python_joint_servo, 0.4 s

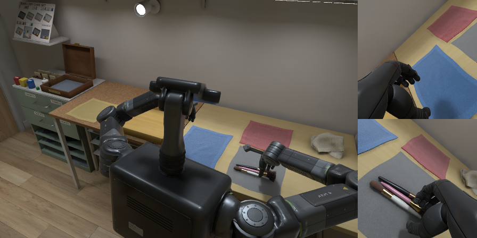R joints 104 45 -109 110 54 -53 71, 535 -140 812, -1 7 -100, 98 19 0, 37, tips 15 21 124, 21 72 126, 4 73 125, -13 73 122, -28 75 109. L joints 82 52 -48 124 63 -101 57, 474 211 980, 0 -2 -100, -100 2 0, 58, tips 15 -10 124, 21 -83 125, 4 -84 125, -12 -84 122, -27 -91 109. Torso joints 199. Base. Camera -337 -272 1602, 71 46 -54, 54 -84 -1
right.servo_j([1.811, 0.793, -1.911, 1.928, 0.937, -0.921, 1.246])
right.gripper.move(0.037)
right.move_thumb(0.015, 0.021, 0.124)
right.move_index(0.021, 0.072, 0.126)
right.move_middle(0.004, 0.073, 0.125)
right.move_ring(-0.013, 0.073, 0.122)
right.move_little(-0.028, 0.075, 0.109)
left.servo_j([1.426, 0.901, -0.839, 2.156, 1.101, -1.765, 0.994])
left.gripper.move(0.058)
left.move_thumb(0.015, -0.010, 0.124)
left.move_index(0.021, -0.083, 0.125)
left.move_middle(0.004, -0.084, 0.125)
left.move_ring(-0.012, -0.084, 0.122)
left.move_little(-0.027, -0.091, 0.109)
torso.move(0.199)
base.move(0.000, 0.000, 0.000)

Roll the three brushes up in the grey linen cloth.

right.servo_j([1.831, 0.956, -1.927, 2.011, 0.974, -0.861, 1.101])
right.gripper.move(0.035)
right.move_thumb(0.015, 0.022, 0.124)
right.move_index(0.021, 0.071, 0.126)
right.move_middle(0.004, 0.072, 0.125)
left.servo_j([1.340, 0.728, -0.969, 2.175, 0.909, -1.745, 1.133])
left.gripper.move(0.041)
left.move_thumb(0.015, -0.016, 0.124)
left.move_index(0.021, -0.075, 0.125)
left.move_middle(0.004, -0.076, 0.125)
left.move_ring(-0.012, -0.076, 0.122)
left.move_little(-0.028, -0.080, 0.109)
